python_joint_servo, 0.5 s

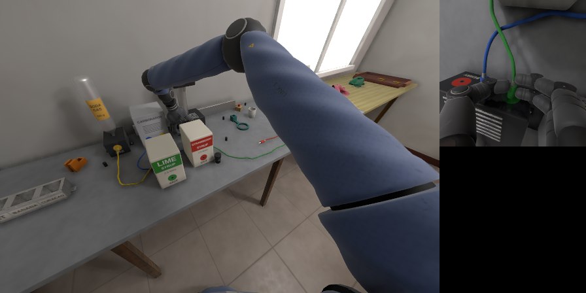R joints 110 -10 -125 65 -71 20 41, 921 149 45, 20 -18 -96, -49 83 -26, 6, tips 0 -15 158, 15 12 160, -15 15 161. Torso joints 561. Base. Head -5 40. Camera 140 -9 566, 76 -6 -65, -8 -100 0
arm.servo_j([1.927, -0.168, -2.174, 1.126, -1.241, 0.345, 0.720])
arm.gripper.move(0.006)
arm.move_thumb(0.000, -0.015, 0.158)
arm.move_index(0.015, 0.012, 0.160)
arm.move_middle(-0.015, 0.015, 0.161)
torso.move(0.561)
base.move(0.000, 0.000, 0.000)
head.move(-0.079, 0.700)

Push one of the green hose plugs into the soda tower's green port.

arm.servo_j([1.929, -0.165, -2.172, 1.131, -1.244, 0.345, 0.722])
arm.gripper.move(0.032)
arm.move_thumb(0.000, -0.028, 0.159)
arm.move_index(0.015, 0.026, 0.160)
arm.move_middle(-0.015, 0.026, 0.160)
base.move(0.000, 0.000, 0.001)
